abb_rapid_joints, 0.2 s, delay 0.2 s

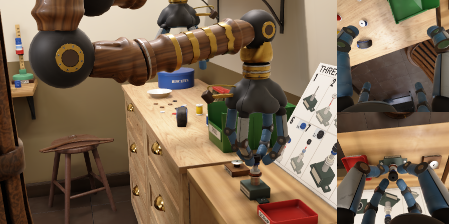R joints 1 -11 9 110 2 -98 -26, 445 -316 98, 0 0 -100, 96 28 0, 35, tips 0 -27 179, 28 0 179, 0 27 179, -27 0 179. L joints -73 41 88 107 -43 -104 63, 586 131 259, 0 0 -100, 0 -100 0, 195, tips 0 110 179, 110 0 179, 0 -110 179, -110 0 179. Torso joints 631. Camera -255 -940 444, 57 78 -25, 80 -60 -4
T_ROB_R: MoveAbsJ [0.8,-11.3,8.9,109.7,1.7,-98.2,-25.6], vmax, fine, tool0;
T_ROB_R: g_MoveTo 34.8;
T_ROB_R: Set_thumb [0.0,-27.4,178.9];
T_ROB_R: Set_index [27.5,0.2,178.7];
T_ROB_R: Set_middle [-0.4,27.0,178.8];
T_ROB_R: Set_ring [-27.0,-0.4,179.2];
T_ROB_L: MoveAbsJ [-72.7,41.2,88.1,106.9,-42.8,-103.8,62.8], vmax, fine, tool0;
T_ROB_L: g_MoveTo 195.4;
T_ROB_L: Set_thumb [0.0,109.7,178.8];
T_ROB_L: Set_index [109.8,0.0,178.8];
T_ROB_L: Set_middle [0.0,-109.8,178.8];
T_ROB_L: Set_ring [-109.8,0.0,178.8];
Set_torso [631.1];

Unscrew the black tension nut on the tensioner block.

T_ROB_R: MoveAbsJ [6.5,-11.1,4.2,109.7,0.7,-98.5,19.2], vmax, fine, tool0;
T_ROB_R: Set_thumb [0.0,-28.0,179.2];
T_ROB_R: Set_index [27.7,0.2,178.6];
T_ROB_R: Set_middle [-0.4,26.5,178.7];
T_ROB_R: Set_ring [-26.9,-0.4,179.2];
